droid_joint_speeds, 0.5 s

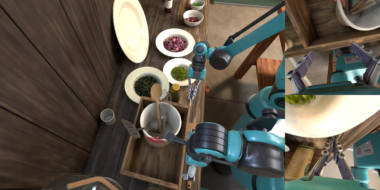R joints 25 27 155 33 105 69, 390 -195 23, -2 59 -81, -100 -2 0, 6. L joints -3 -5 109 0 90 3, 410 157 198, 0 0 -100, 0 -100 0, 116. Torso joints 84. Camera 523 270 832, 14 -46 -88, -98 -21 -4

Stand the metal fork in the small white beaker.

[-0.04, -0.18, 0.00, 0.01, -0.02, 0.03, 1.00, 0.00, 0.00, 0.00, 0.00, 0.00, 0.00, 0.00, 0.000]
